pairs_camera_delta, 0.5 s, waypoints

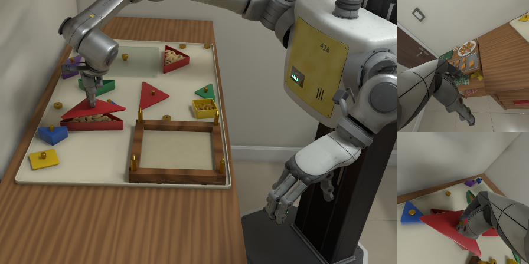R -305 -90 1337, -5 82 57, -37 -55 75, 2, tips 16 37 133, 18 62 135, 7 49 68, -11 47 60. L 184 125 852, -6 82 57, 90 -20 39, 104, tips 9 10 133, 25 -112 135, 6 -113 135, -11 -113 131. Base. Camera 810, 6 -82 -57

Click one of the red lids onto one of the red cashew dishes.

R: position x=-9 y=-5 z=+34 rotation rx=-0.3 ry=+11.0 rz=+7.8 grip=-2 thumb thumb_x=+1 thumb_y=+12 thumb_z=-4 index index_x=+1 index_y=-12 index_z=-4 middle middle_x=+0 middle_y=+0 middle_z=+0 ring ring_x=+0 ring_y=+0 ring_z=+0 | L: position x=+0 y=+0 z=+0 rotation rx=-0.1 ry=+0.0 rz=+0.0 | base forward=+0 left=+0 turn_left=+0.0
